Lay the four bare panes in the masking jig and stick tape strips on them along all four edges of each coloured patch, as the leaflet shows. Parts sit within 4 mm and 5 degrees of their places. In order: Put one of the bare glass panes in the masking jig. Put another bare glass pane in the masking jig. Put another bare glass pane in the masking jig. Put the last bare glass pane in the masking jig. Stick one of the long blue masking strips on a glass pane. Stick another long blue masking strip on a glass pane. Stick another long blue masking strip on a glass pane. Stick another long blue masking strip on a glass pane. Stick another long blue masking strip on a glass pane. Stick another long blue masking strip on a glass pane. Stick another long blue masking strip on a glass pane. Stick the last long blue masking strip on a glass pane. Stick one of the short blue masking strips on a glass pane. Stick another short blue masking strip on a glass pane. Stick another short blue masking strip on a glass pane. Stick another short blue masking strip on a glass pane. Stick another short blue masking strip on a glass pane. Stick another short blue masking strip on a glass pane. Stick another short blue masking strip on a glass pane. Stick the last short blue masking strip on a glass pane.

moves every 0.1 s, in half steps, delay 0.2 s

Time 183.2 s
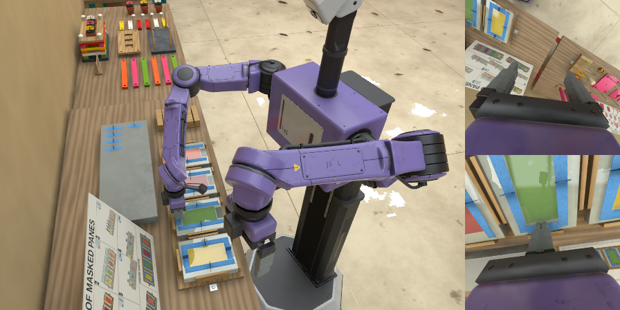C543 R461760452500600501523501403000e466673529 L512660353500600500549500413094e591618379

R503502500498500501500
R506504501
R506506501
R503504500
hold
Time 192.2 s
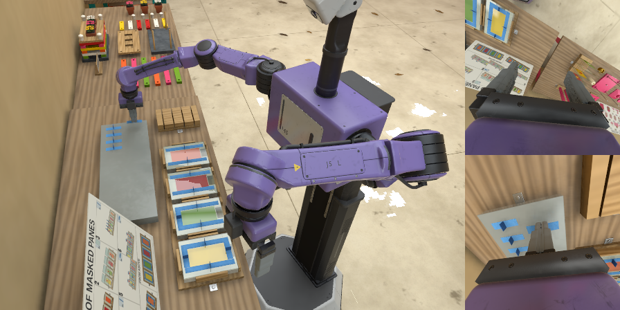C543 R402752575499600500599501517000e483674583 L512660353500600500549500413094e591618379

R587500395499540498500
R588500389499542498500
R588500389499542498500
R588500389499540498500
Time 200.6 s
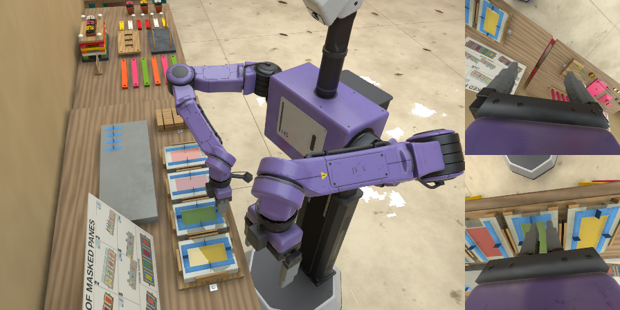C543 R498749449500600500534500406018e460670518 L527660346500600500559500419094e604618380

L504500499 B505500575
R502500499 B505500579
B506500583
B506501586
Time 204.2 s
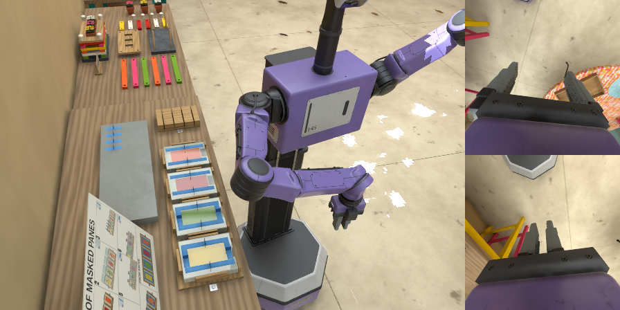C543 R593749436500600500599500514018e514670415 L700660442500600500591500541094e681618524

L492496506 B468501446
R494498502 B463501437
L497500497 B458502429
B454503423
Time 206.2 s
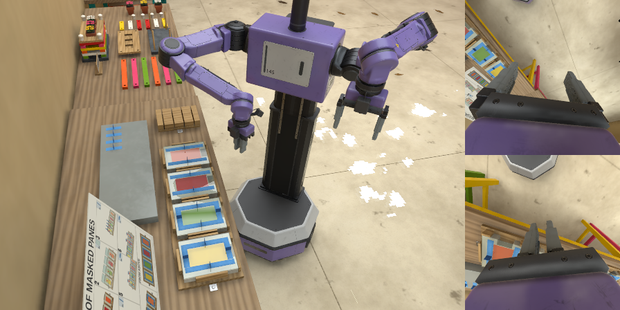C543 R514749529500600500573500432018e448670574 L587660449500600500589500455094e639618514

hold
hold
hold
R500498503
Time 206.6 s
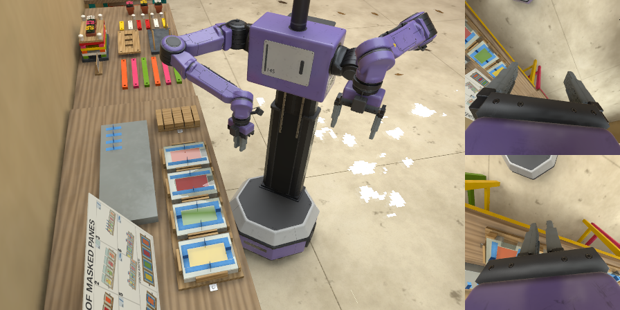C543 R515749529500600500572500431018e449670576 L587660449500600500589500454094e639618514

hold
hold
hold
R481502502500496500500
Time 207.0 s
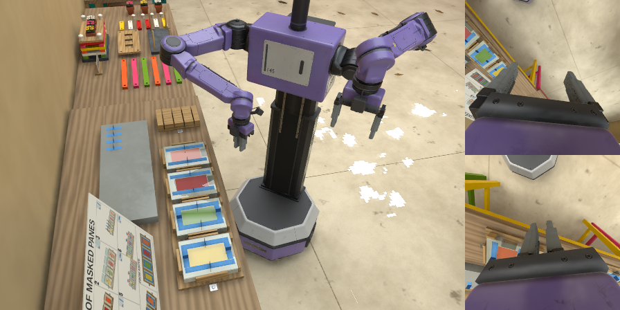C543 R514749530500600500572500431018e449670576 L586660450500600500589500454094e638618514

R460502505500492500500
R427504509500484500500
R402504510500478500500e460512574
R384506510500474500500e458514591
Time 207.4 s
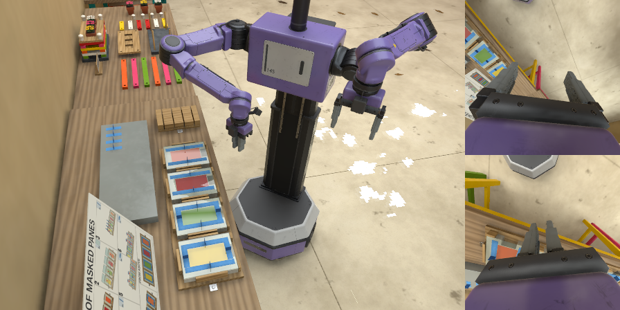C543 R510749530500600500574500433018e446669581 L586660449500600500589500454094e638618514

R375508512500474500500e466512590
R372508512500472500500e471508591
R374508513501472502500e479510582
R375506512501472502500
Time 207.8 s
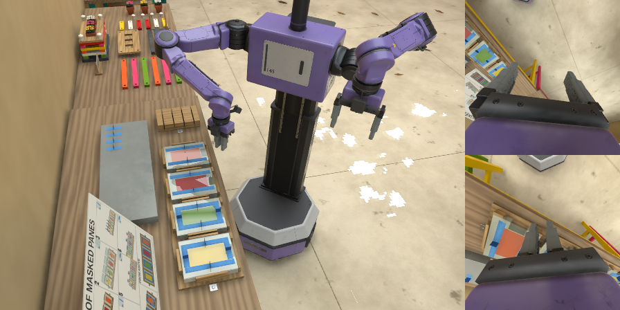C543 R493750532501600500583499444018e441671593 L586660450500600500589500454094e638618514

R374506510500472503500
R372508512498472501500
R372508512500472500500
R372508512500472500500e498510545
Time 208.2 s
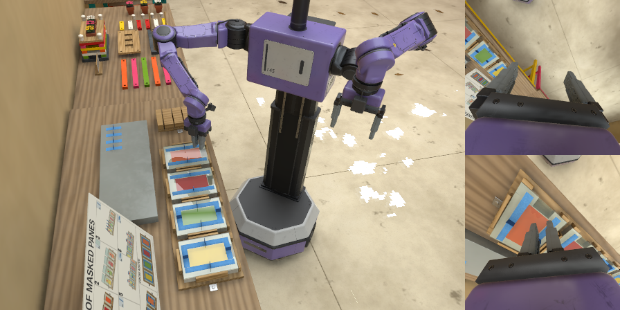C543 R471751534501600500591500459018e437673607 L586660450500600500589500454094e639618514

R372506512501472502500
R374506513500472503500
R372506512500472503500
R372506512498472501500
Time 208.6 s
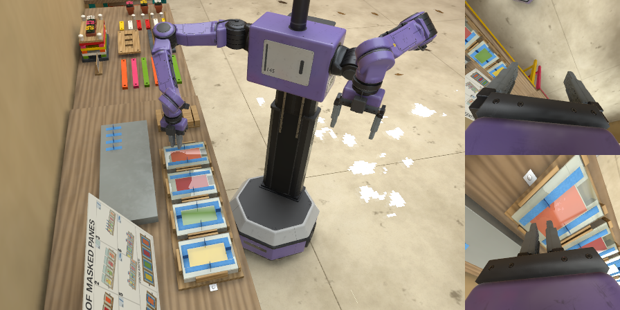C543 R448753536501600500597499475018e437674615 L586660450500600500589500454094e639618514

R372506512500472500500
R374506510500472500500
R374506510500472503500e500512482
R374508510500472503500e502514475
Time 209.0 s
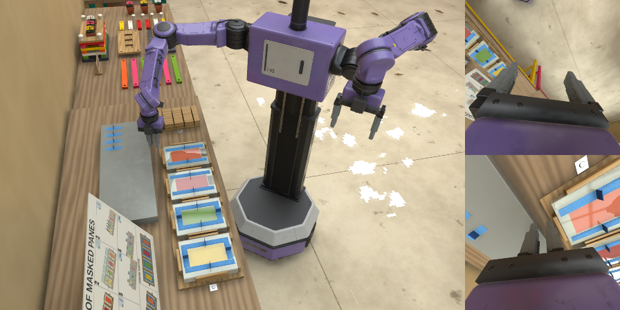C543 R423754538501600500600499494018e437674616 L586660450500600500589500454094e639618514

R375508512500472503500e503518466
R381506510498474501500
R391506509498476501500
R411504506500480503500
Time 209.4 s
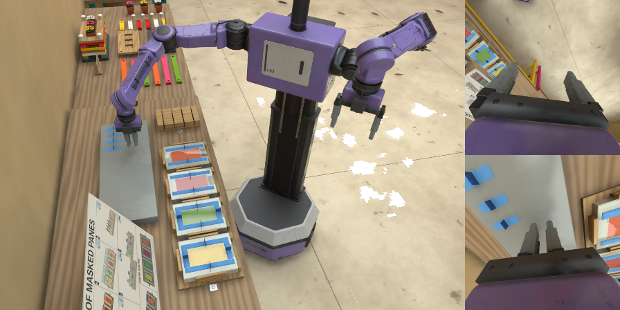C543 R400755540501600500599499511018e437677610 L586660450500600500589500454094e638618514

R439504504500486503500
R467500501500492503500
hold
hold
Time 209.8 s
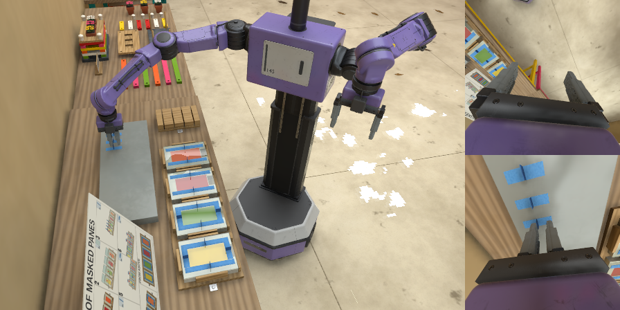C543 R386756542501600500598499522018e438679603 L586660449500600500589500454094e638618514

hold
hold
R499514498
R499526498
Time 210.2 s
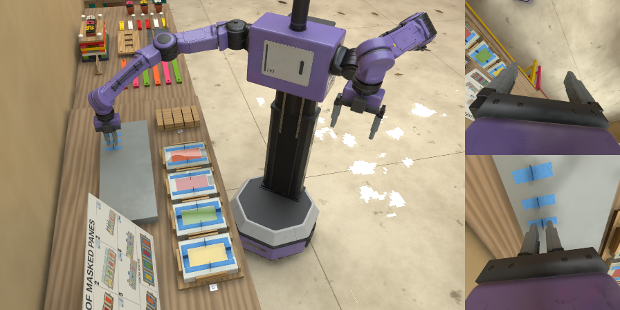C543 R385756542500600500597500523018e439679602 L586660450500600500589500454094e638618514

R500534500
R502530499
R500520500
R501510502500500500482
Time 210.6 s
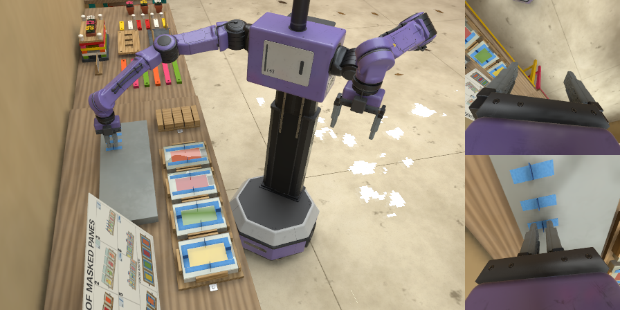C543 R384760541500600500597500523018e439681600 L586660449500600500589500454094e638618514

hold
R500500500
hold
hold
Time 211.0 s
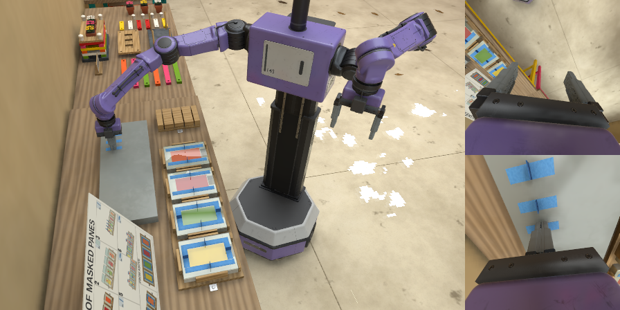C543 R385762542500600500597500523000e439682600 L586660449500600500589500454094e638618514

R497498500499502508500
R497492500497500513500
R500476500498500510500
R502460499499500498500
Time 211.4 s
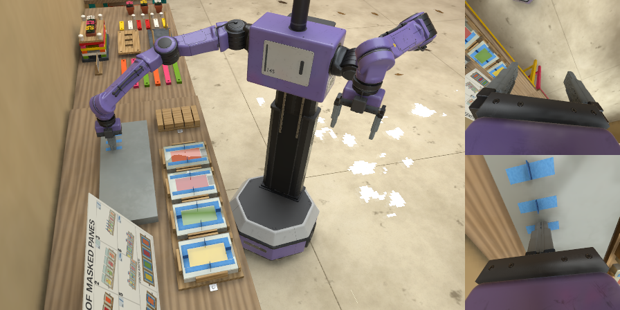C543 R385762541498600500597502523000e439681602 L586660449500600500589500454094e638618514

R511448494501506492500
R520450486502512490500e500490497
R535466474502522493500
R548484463502532496500
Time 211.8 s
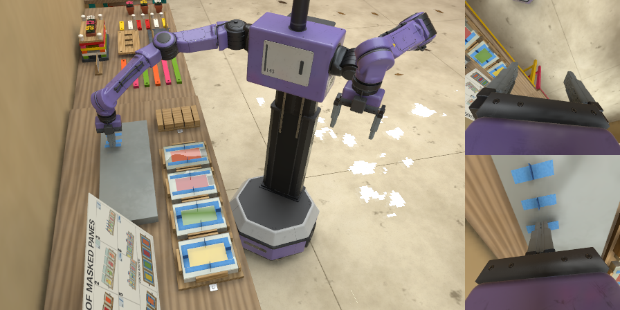C543 R385755541498600499598502521000e438677604 L586660450500600500589500454094e638618514

R558496455500540497500
R563498451500544500500
R567498450500544500500
R567498450500544500500
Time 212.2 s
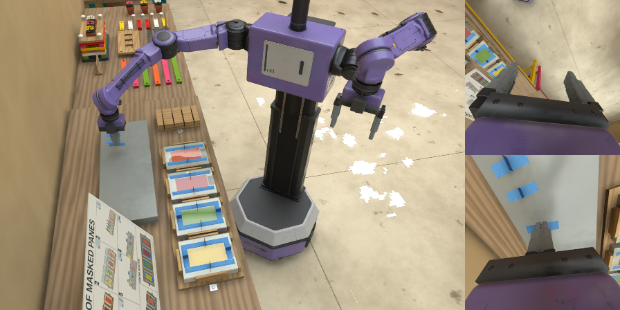C543 R392752536500600500600500505000e438677603 L586660449500600500589500454094e638618514

R567498450499544498500
R567500450499544498500e504500473
R567500450500546500500
R567500450502546499500
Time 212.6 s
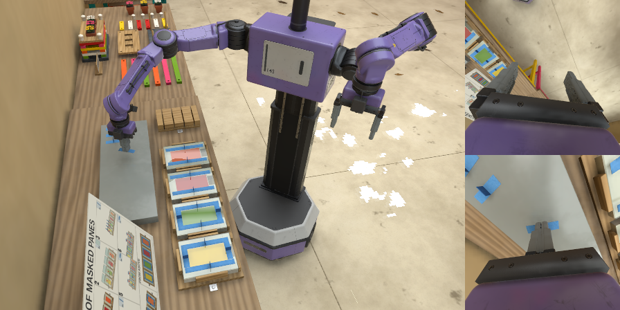C543 R405752525500600500597500474000e439674599 L586660449500600500589500454094e638618514

R567498450500544500500
R567498450499544498500
R567498450500544500500e513494466
R567500450500544500500e515496462
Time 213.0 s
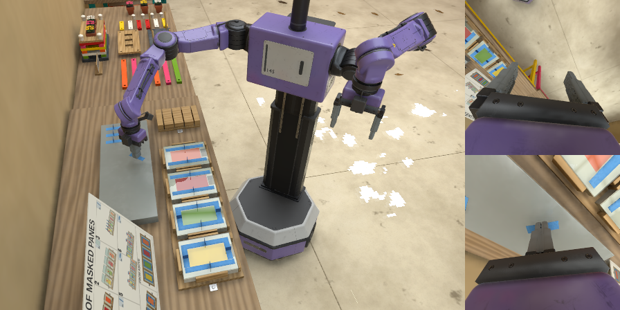C543 R417752517500600500586500449000e441673593 L586660449500600500589500454094e638618514

R567500450500544500500e517498460
R567500450499544498500e517498455
R566498448499546498500e522494454
R566498448500546500500e524496454
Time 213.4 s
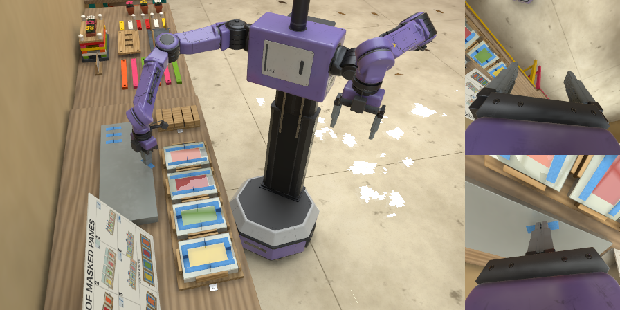C543 R429752508500600500569500428000e443673586 L586660449500600500589500454094e638618514

R566498448500544500500
R569500451500544500500
R563500454499542498500
R555502457500538500500
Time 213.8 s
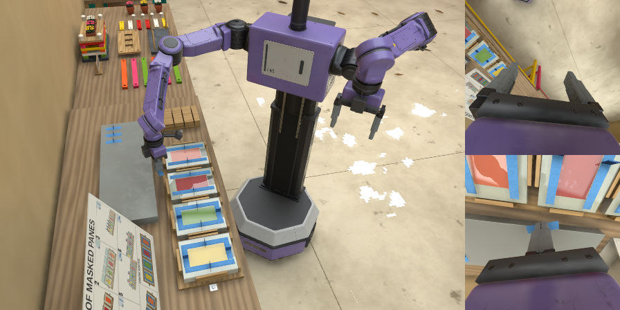C543 R439752500500600500549500413000e447672579 L586660449500600500589500454094e638618514

R543520467500528500500
R532536476500520500500
R517548489e516528482
R506544495e509530492
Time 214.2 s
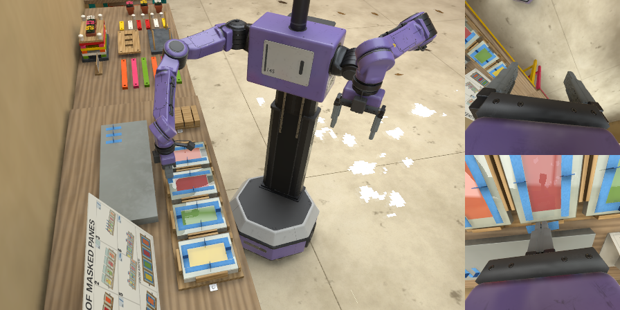C543 R450753491500600500526500403000e453672570 L586660449500600500589500454094e638618514

R500530500
hold
R500504500498500501500
hold
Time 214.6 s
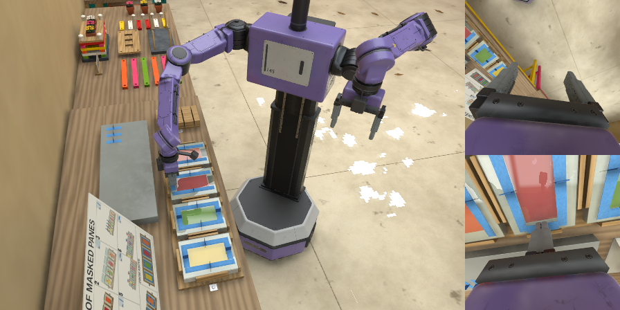C543 R452760490501600501523500403000e455676569 L586660449500600500589500454094e638618514

hold
R501500502
hold
R503502500
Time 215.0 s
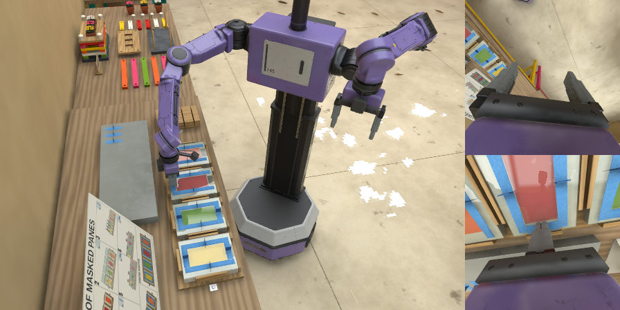C543 R452761490500600500523500403000e455676569 L586660449500600500589500454094e638618514

R503502500
R503504500
R500502500500500500513
R498502501
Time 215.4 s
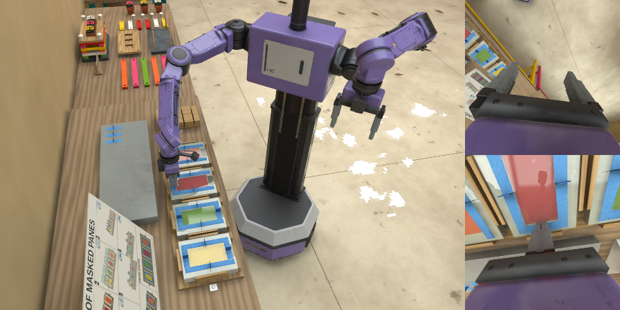C543 R452761490500600500523500403000e455676569 L586660449500600500589500454094e638618514

R500502500
R500504500
R500504500
R500504500
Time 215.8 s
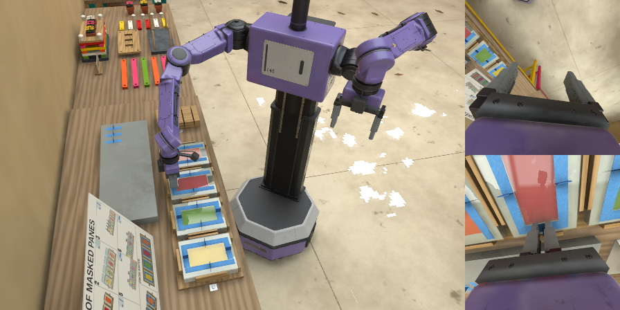C543 R452761490500600500523500403014e455677569 L586660449500600500589500454094e638618514

hold
hold
R500500500
R500498500500500500487
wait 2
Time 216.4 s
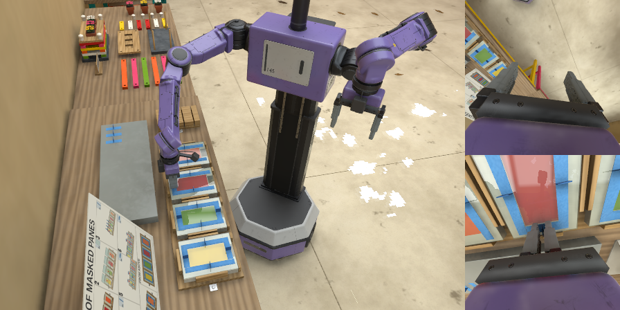C543 R452762490500600500523500403013e455677569 L586660449500600500589500454094e638618514

hold
hold
R500496500
R500494500
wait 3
